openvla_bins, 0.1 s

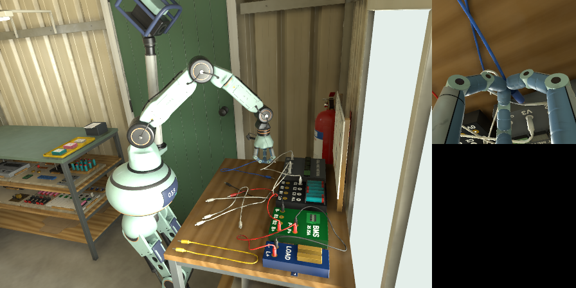R 236 90 1412, 9 92 39, 95 -19 24, 0, tips 0 -4 133, 10 6 133, -7 4 133. Base. Camera 711, -9 -92 -39

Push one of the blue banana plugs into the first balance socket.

127 122 126 128 128 128 0 128 128 128 128 128 128 128 128 128 128 128 128
